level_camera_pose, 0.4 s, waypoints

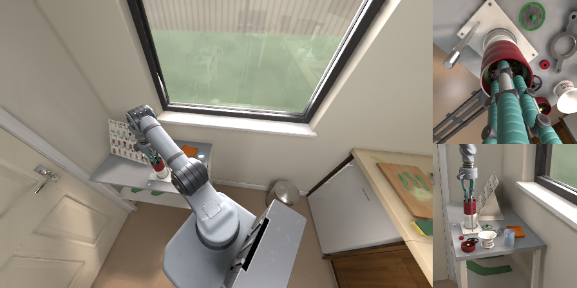R -408 804 565, 0 100 0, 15 0 99, 23. Base. Camera 991, 0 75 67, 100 0 0
R398701391500600500515500599023 B500500500

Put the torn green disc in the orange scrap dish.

R398702392500600500515500599008
